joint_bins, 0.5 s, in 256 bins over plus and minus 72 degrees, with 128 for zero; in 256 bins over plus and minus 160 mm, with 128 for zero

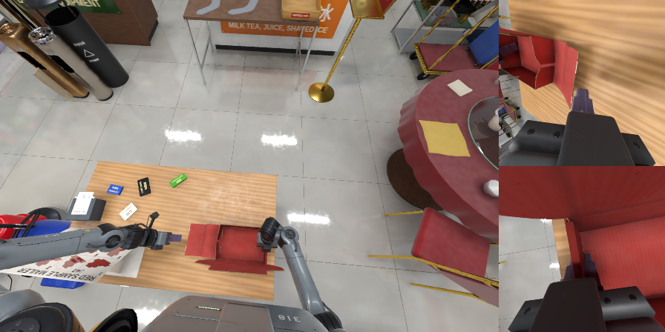R joints -17 -3 -15 81 -50 -91 -116, 147 -80 826, -43 -1 -90, -2 100 0, 13. L joints 46 77 -122 106 -8 4 -76, 158 333 909, 1 -50 -87, -2 87 -50, 0. Torso joints 661. Base. Head 6 69. Camera 216 6 1768, 36 4 -93, 10 -100 0

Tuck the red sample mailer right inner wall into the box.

128 128 127 127 128 129 128 1 127 117 126 131 133 116 132 0 129 128 128 128 128 128
